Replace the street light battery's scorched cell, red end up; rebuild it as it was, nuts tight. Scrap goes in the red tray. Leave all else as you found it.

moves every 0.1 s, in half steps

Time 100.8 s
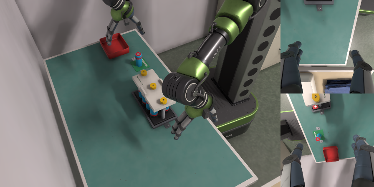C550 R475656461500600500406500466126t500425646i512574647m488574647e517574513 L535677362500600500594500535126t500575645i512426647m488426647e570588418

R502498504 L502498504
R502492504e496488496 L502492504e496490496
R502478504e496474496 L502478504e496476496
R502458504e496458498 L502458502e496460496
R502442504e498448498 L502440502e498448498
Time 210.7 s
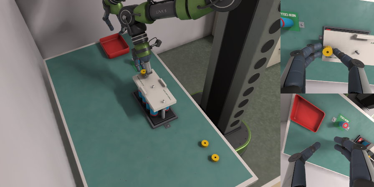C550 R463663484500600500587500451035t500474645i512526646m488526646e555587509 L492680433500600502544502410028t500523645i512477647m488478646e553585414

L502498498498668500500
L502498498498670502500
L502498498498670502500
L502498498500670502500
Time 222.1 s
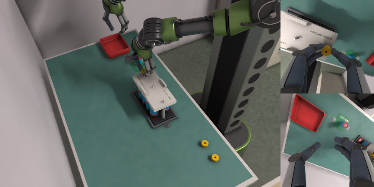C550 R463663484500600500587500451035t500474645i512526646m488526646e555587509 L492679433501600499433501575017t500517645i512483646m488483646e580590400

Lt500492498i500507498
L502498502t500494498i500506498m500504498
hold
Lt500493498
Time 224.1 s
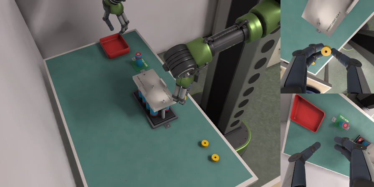C550 R463663484500600500587500451035t500474645i512526646m488526646e555587509 L530674390496600500562503578016t500516645i512483646m488483646e596589405

L594562403494638500500
L571598427498636490500
L545628455498626488500
L522642476498614490500
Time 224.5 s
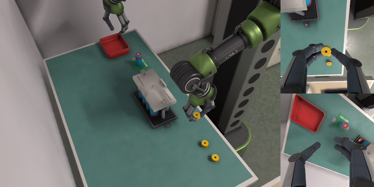C550 R463663484500600500587500451035t500474645i512526646m488526646e555587509 L540689379498600501598502520017t500516645i512483646m488483646e593589406

L510634490496592494500
L504614496498570498500
L502584500498544500500
L502556500
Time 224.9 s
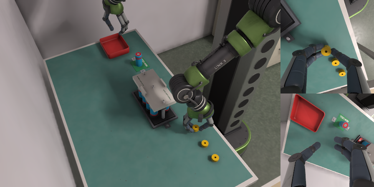C550 R463663484500600500587500451035t500474645i512526646m488526646e555587509 L541706378500600501599500483017t500516645i512483646m488483646e583590401

L502534500
L502520500t500493498i500508497m500506498
L502512500t500494499i500507498m500505499
hold
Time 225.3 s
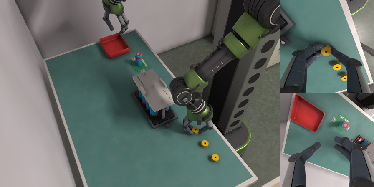C550 R463663484500600500587500451035t500474645i512526646m488526646e555587509 L541710378500600500598500481017t500517645i512483646m488483646e579590399

L500502500t500494498
Lt500493497i500508497m500506498
Lt500492497i500509497
Lt500491497m500507497
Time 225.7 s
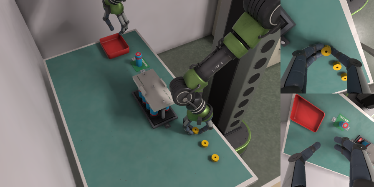C550 R463663484500600500587500451035t500474645i512526646m488526646e555587509 L541710378500600500598500481017t500517645i512483646m488483646e579590399

L500500500i500509497
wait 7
Lm500506498
Lt500496499i500504499m500503499
Lt500501500i500499500m500499500
Lt500502500i500498500m500498500
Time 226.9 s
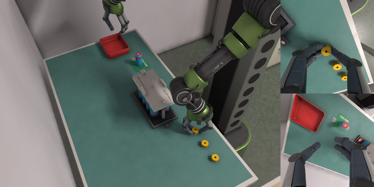C550 R463663484500600500587500451035t500474645i512526646m488526646e555587509 L541710378500600500598500481018t500517645i512482646m488483646e579590399

L502500500t500503500i500497500m500497500
Lt500504500i500496500m500497500
Lt500511500i500491500m500491500
Lt500521500i500480500m500483501
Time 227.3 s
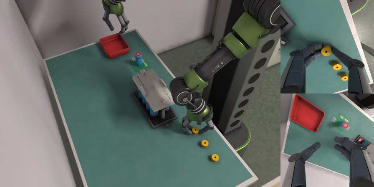C550 R463663484500600500587500451035t500474645i512526646m488526646e555587509 L541710378500600500598500481031t500525645i512476646m488476646e579590399

Lt500532499i500470499m500476501
Lt500539497i500461497m500473501
Lt500528499i500462496m500465499
Lt500515500i500480499m500464496
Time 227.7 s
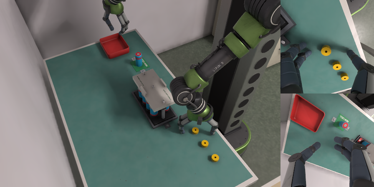C550 R463663484500600500587500451035t500474645i512526646m488526646e555587509 L541709378500600500598500481099t500561644i512439645m488450647e580590399

Li500496501m500469494
Lt500500501m500494499
Li500504502m500507502
L500490500m500511503
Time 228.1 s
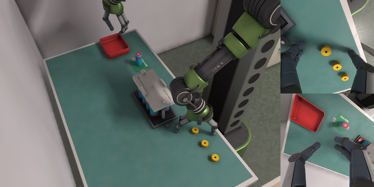C550 R463663484500600500587500451035t500474645i512526646m488526646e555587509 L541710378500600500598500481115t500565645i512435646m488431645e579590399

L500474500500502500500m500507502
L500456500500512500500
L502442500500524500500
L502430502500536500500m500501500
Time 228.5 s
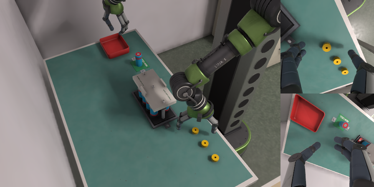C550 R463663484500600500587500451035t500474645i512526646m488526646e555587509 L541703378500600500597500474112t500565645i512436647m488435647e584590401

L504426502500546500500
L502422502500552500500
L502422500500556500500
L500422502500558500500
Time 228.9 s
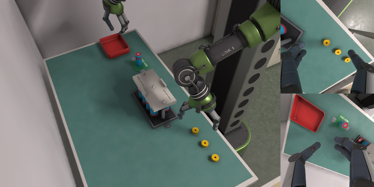C550 R463663484500600500587500451035t500474645i512526646m488526646e555587509 L541691378500600501586500449112t500565645i512436647m488436647e595589403

L498424502498560500500
L494426508498566500500
L486428514500572500500
L478434522500578500500
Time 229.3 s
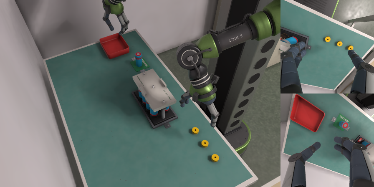C550 R463663484500600500587500451035t500474645i512526646m488526646e555587509 L540681379500600500566500425112t500565645i512436647m488436647e605587403

L468442530500582500500
L459454537500582502500
L451466543500580502500
L447478547500576502500
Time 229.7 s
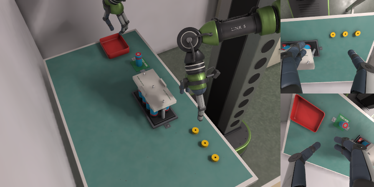C550 R463663484500600500587500451035t500474645i512526646m488526646e555587509 L533673385500600500524500403112t500565645i512436647m488436647e609586399

L445488551500574500500
L445494551500570500500
L443498551500568500500
L443498551502568500500
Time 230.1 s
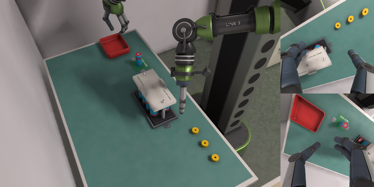C550 R463663484500600500587500451035t500474645i512526646m488526646e555587509 L526672392500600500490500400112t500565645i512436647m488436647e607586395

L443500551502568500500
L443500551502566500500
L443500551500566502500
L443498553500566502500
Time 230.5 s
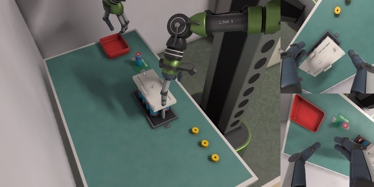C550 R463663484500600500587500451035t500474645i512526646m488526646e555587509 L516672401501600500452500412112t500565645i512436647m488436647e603587394

L445498551500568502500
L443498551502568502500
L443500551502566500500
L447504547500562500500
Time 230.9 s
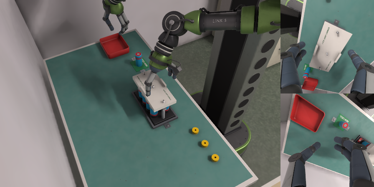C550 R463663484500600500587500451035t500474645i512526646m488526646e555587509 L507672409501600500424500435112t500565645i512436647m488436647e598588394

L451510543500558502500
L466526531500546502500
L480546520502530502500
L492552510502516500500
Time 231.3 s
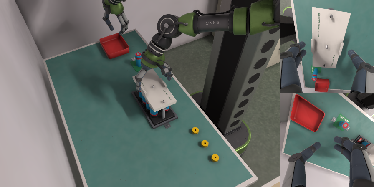C550 R463663484500600500587500451035t500474645i512526646m488526646e555587509 L501675413500600500411500454112t500565645i512436647m488436647e594589396

L498550504
L500536502
L502524500
L502514500
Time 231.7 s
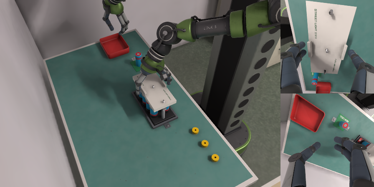C550 R463663484500600500587500451035t500474645i512526646m488526646e555587509 L501682414500600500410501457112t500565645i512436647m488436647e591589397

L502506500
hold
hold
Lt500498500i500501500m500501500
Lt500490500i500509500m500509500
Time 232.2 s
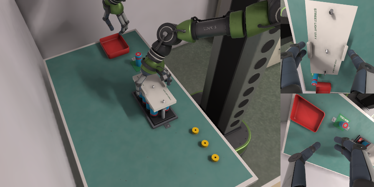C550 R463663484500600500587500451035t500474645i512526646m488526646e555587509 L501683414500600500410500457110t500564645i512436647m488437647e591590397

L502500502t500487500i500512500m500512500
L502500502500502500500t500494500i500512500m500511500
Lt500495500i500505500m500505500
Lt500495501i500501501m500502501
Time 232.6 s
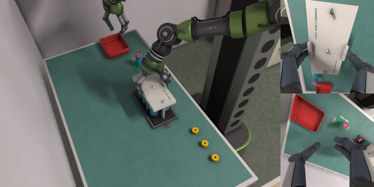C550 R463663484500600500587500451035t500474645i512526646m488526646e555587509 L501683414500600500410500457093t500556645i512446646m488446646e591590397

L502498500t500487501i500505501m500506501
Lt500481500i500512501m500512501
L502496500t500481500i500514501m500515501
L502484500i500515500m500515500
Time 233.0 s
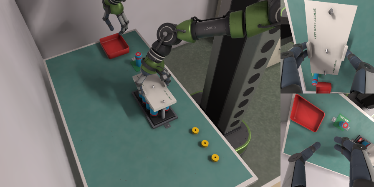C550 R463663484500600500587500451035t500474645i512526646m488526646e555587509 L501683414500600500410500457091t500553645i512445647m488445647e591590397

L504468502t500482500
L504450502
L502438500
L502436490500496500500
